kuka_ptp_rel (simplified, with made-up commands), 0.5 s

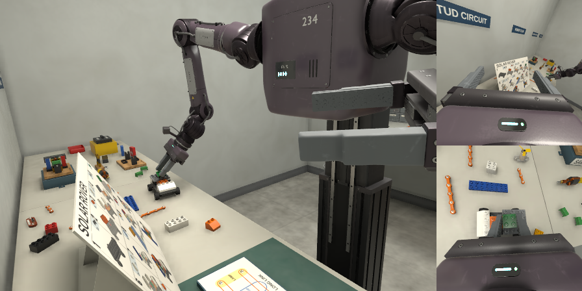R joints -31 112 -62 115 44 -27 -93, 278 -543 888, 62 -27 -74, -8 -96 28, 31. L joints -34 46 48 125 -53 38 -118, 415 275 1189, 55 -83 -7, -81 -56 16, 110. Torso joints 807. Base. Camera 625 431 1233, -52 -82 -25, -84 55 -6

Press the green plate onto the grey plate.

R: PTP_REL {A1 -0.02, A2 -1.62, A3 0.95, A4 -1.27, A5 -1.01, A6 0.10, A7 -0.36}
R: GRIP(0.0)
L: PTP_REL {A1 0.04, A2 0.05, A3 -0.07, A4 -0.05, A5 0.03, A6 -0.02, A7 0.01}
